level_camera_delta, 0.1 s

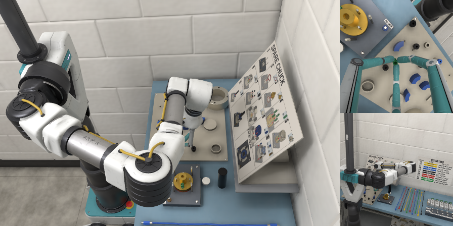R -45 987 690, -24 97 7, -22 -13 97, 9, tips 0 -12 199, 7 4 198, -10 6 199. Base. Camera 1073, -7 76 64, 100 9 0

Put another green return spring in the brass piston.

R482493433499493501491t500505499i498499499m505495498
